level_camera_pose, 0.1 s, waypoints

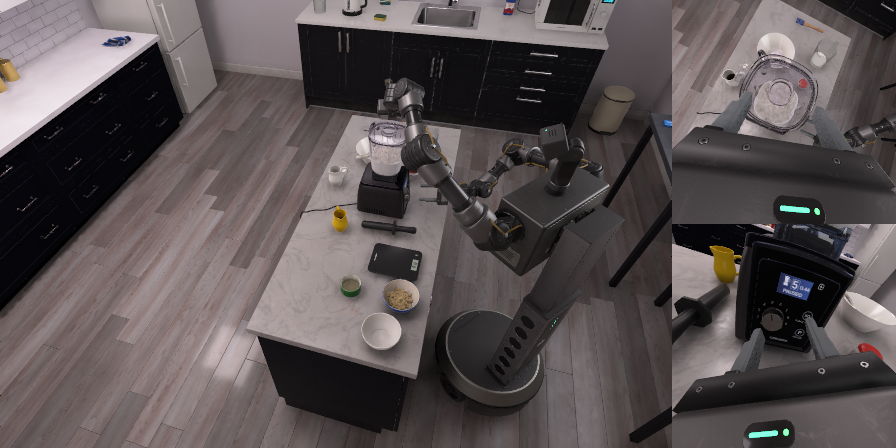R 363 1367 1471, -92 23 30, 16 -48 86, 58. L 189 940 1477, 4 77 64, 100 0 -7, 85. Base. Camera 1490, -3 73 68, 100 4 0
R591842618408523530516452586058 L547735619504577564600500493085 B500500500

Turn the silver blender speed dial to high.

R587849615405513530520450584058 L547735619504577564600501493085
